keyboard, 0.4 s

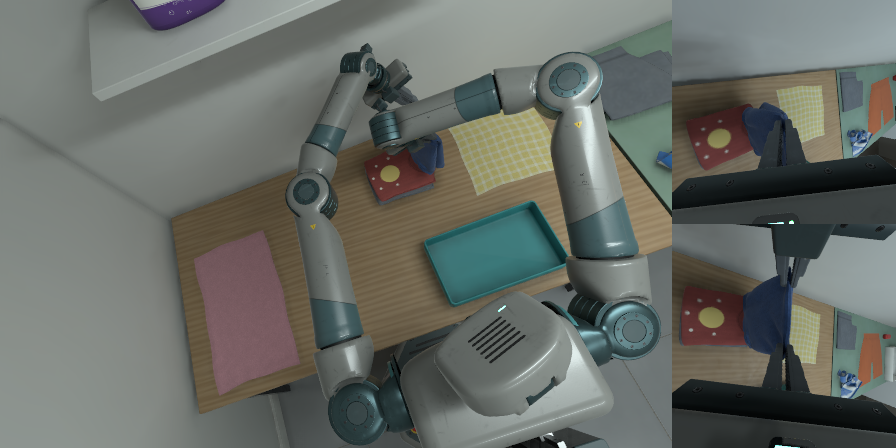R 77 912 607, 41 81 42, 84 -52 18, 6. L 39 912 733, 49 84 22, 81 -53 23, 7. Base. Camera 1207, -19 91 37, 98 20 0

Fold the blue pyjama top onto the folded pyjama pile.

L> x1
